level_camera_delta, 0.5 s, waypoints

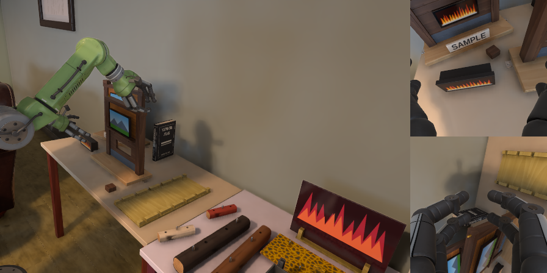R -184 246 939, 57 68 46, -31 70 -65, 24, tips 18 -20 146, 18 20 147, -18 20 147, -18 -20 147. L -581 507 1288, 61 48 63, 62 19 -76, 126, tips 19 92 135, 18 -92 135, -18 -91 135, -18 92 134. Base. Camera 627, 4 35 94, 99 -11 0

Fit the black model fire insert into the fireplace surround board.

R500500500500500500501t500500500i500500500m500500500r500500500 L457566514505492465500i500499500m500499499r500501500 B500500500
